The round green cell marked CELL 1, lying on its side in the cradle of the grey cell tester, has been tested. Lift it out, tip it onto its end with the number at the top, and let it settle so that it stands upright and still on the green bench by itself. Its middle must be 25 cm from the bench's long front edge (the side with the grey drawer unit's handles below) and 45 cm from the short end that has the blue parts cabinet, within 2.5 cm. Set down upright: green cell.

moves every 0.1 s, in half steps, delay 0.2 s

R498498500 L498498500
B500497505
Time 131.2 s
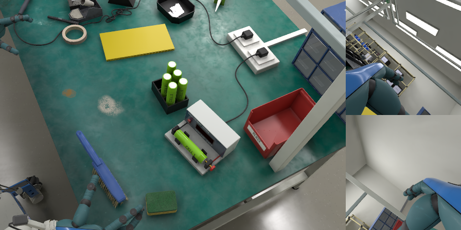C557 R488680313553489584585503447096t515488623i521606624m504606625e368702254 L404698441597485480485526405096t515512623i521394624m504394625e281711393

B500490518
B501480535
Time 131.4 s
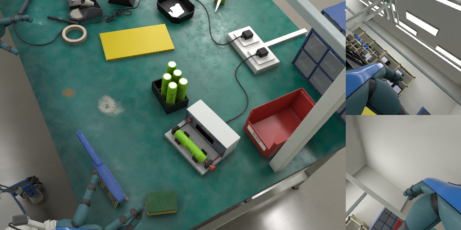C557 R488680313553489584585503447096t515488623i521606624m504606625e368702254 L404698441597485481485526405096t515512623i521394624m504394625e281711393

B501471551
B502465563
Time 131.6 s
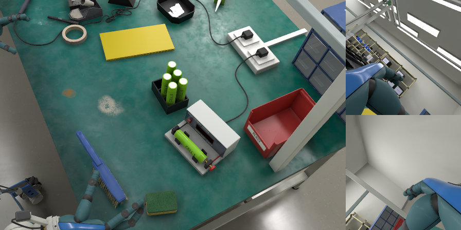C557 R489680317550489586586503450096t515488623i521606624m504606625e370702253 L401698442597484484488526404096t515512623i521394624m504394625e281711391

B502462568
B502463567
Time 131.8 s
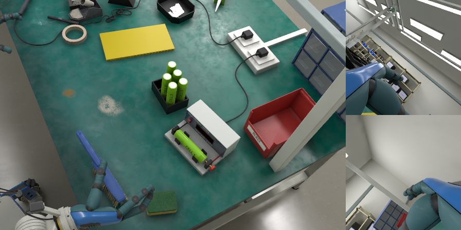C557 R494680324543489589590503457096t515488623i521606624m504606625e380702251 L396698442598484492496526403096t515512623i521394624m504394625e281711382

B502466562
L497500504 B502472552
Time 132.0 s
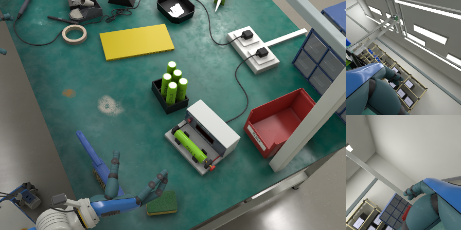C557 R501680333534489593594503466096t515488623i521606624m504606625e393702250 L392698440599485502506526404096t515512623i521394624m504394625e282712370

B501481537
R493494505 B500491519
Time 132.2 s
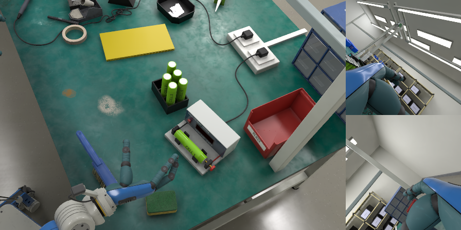C557 R506681341526489596597504475096t515488623i521606624m504606625e406702250 L388698439598485510514526405096t515512623i521394624m504394625e283711359

hold
hold
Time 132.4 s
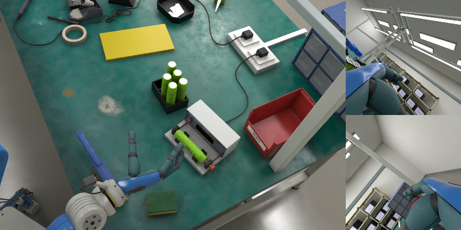C557 R508681347521489597598504479096t515488623i521606624m504606625e413702250 L386698438598485515519526405096t515512623i521394624m504394625e285711352

hold
hold
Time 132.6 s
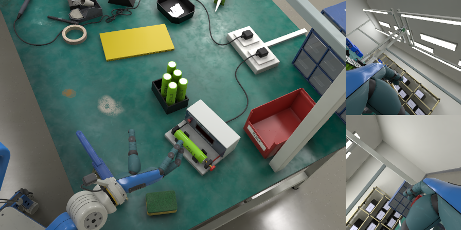C557 R508681347521489597598504479096t515488623i521606624m504606625e414702251 L384698439598485515519526405096t515512623i521394624m504394625e285711351

hold
hold
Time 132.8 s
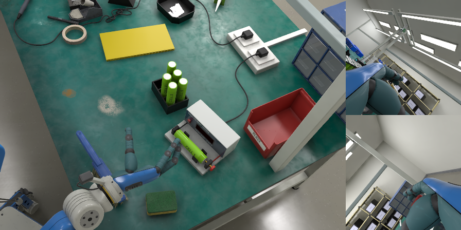C557 R506680348521489597598503479096t515488623i521606624m504606625e414702251 L383698439598485515519526405096t515512623i521394624m504394625e285711351

hold
hold
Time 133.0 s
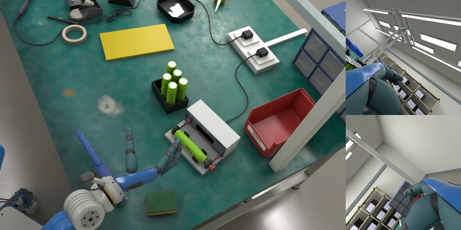C557 R507680348521489597598503479096t515488623i521606624m504606625e414702251 L384698439598485515519526405096t515512623i521394624m504394625e285711351

hold
R507510505494496497500t500502501i500498501m500498500
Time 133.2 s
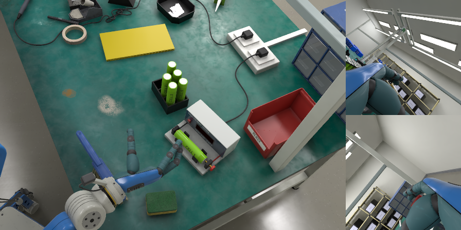C557 R507680347521489597598503479096t515488623i521606624m504606625e415702251 L384698439598485515519526405096t515512623i521394624m504394625e285711351

R520524511487490496500t500512501i500488501m500488500
R533536518481486492500t500511501m500488500
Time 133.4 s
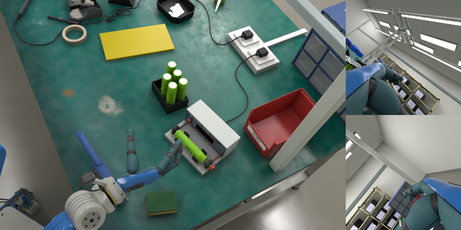C557 R507681347521489597598503480096t515488623i521606624m504606625e415702251 L384698439598485515519526405096t515512623i521394624m504394625e285711351

R541546521477482491500t500513500i500488500m500488500
R548554524472480490500t500511500i500489500m500488500
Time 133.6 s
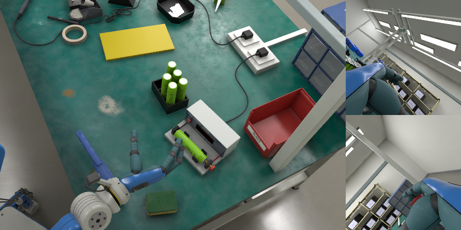C557 R509684349516495599599500484088t515495624i521597626m504599625e419700249 L384698439598485515519526405096t515512623i521394624m504394625e285711351

R550556524470478490500t500505500i500497500m500498500
R552556523470478490500t501517500i500489500m500493500
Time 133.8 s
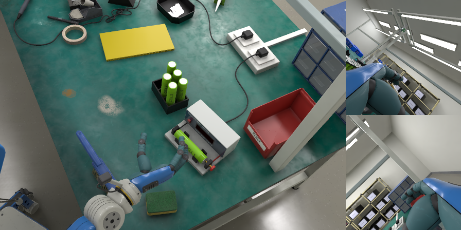C557 R514690352509503600599495491075t515502624i521591625m504593625e428697246 L384698439598485515519526405096t515512623i521394624m504394625e285711351

R552558525468478488500t500504500i500499500m500499500
R550558526468478488500t500514499i500491499m500494499
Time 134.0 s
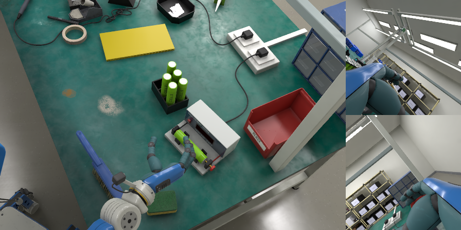C557 R519696354502513599600491500067t515506624i521587626m504589625e439692244 L384698439598485515519526405096t515512623i521394624m504394625e285711351

R548558526468476488500t499495500i500502500m500498500
R548560524468478490500
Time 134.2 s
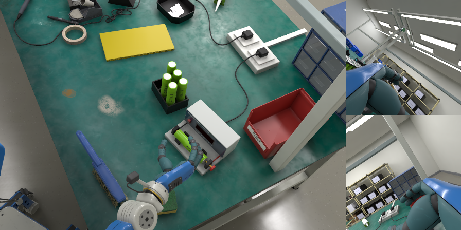C557 R524703357494524597599487509056t516513625i521583626m504586625e450686244 L384698439598485515519526405096t515512623i521394624m504394625e285711351

R546560524470478488500
R544560524470478488500
